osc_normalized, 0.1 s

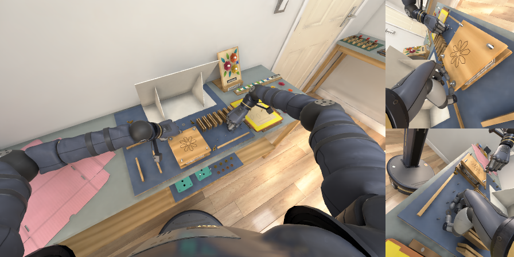R 553 -295 5, 0 0 -100, -46 89 0, 8, tips 17 29 107, 18 62 108, 6 44 74, -10 40 66, -22 39 59. L 507 47 64, 35 13 -93, -34 94 0, 12, tips 18 -27 107, 18 -65 108, 6 -44 69, -10 -41 61, -21 -40 55. Base. Head -8 53. Camera 123 -9 632, 59 -8 -80, -13 -99 0

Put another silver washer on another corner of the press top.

[0.000, 0.000, 0.000, 0.000, 0.000, 0.000, 0.94, 0.000, 0.009, 0.000, 0.003, -0.008, 0.000, 0.000, 0.000, 0.000, 0.000, 0.000, 0.000, 0.000, 0.000, 0.000, 0.004, 0.000, 0.061, -0.008, 0.001, 0.007, 0.63, 0.000, 0.000, 0.000, 0.000, 0.000, 0.000, 0.000, 0.000, 0.007, 0.000, 0.000, 0.000, 0.000, 0.000, 0.000, 0.000, 0.000, 0.000, 0.000, 0.000]
